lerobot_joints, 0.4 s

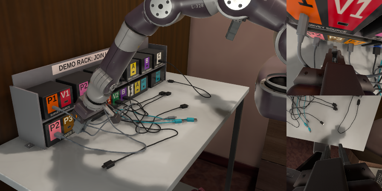R joints 32 -9 22 126 25 34 -73, 333 -299 293, 27 11 -96, 35 -94 -1, 29. L joints 10 58 28 61 82 6 -91, 644 270 45, 53 -1 -85, -2 -100 0, 17. Torso joints 847. Base. Camera 42 852 490, 48 -79 -38, -85 -52 1
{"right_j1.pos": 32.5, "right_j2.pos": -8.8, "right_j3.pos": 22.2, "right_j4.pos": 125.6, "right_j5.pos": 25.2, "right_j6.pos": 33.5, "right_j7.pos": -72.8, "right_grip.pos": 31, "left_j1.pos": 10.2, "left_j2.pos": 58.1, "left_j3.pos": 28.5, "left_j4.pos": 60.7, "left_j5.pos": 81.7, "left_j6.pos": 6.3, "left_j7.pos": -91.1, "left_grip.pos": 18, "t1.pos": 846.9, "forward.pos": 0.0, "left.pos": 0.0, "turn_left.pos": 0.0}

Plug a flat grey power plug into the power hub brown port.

{"right_j1.pos": 32.5, "right_j2.pos": -8.9, "right_j3.pos": 22.2, "right_j4.pos": 125.6, "right_j5.pos": 25.2, "right_j6.pos": 33.6, "right_j7.pos": -72.9, "right_grip.pos": 31, "left_j1.pos": 10.4, "left_j2.pos": 66.1, "left_j3.pos": 14.1, "left_j4.pos": 66.3, "left_j5.pos": 75.1, "left_j6.pos": 6.5, "left_j7.pos": -84.7, "left_grip.pos": 0, "t1.pos": 846.9, "forward.pos": 0.1, "left.pos": 0.0, "turn_left.pos": 0.0}
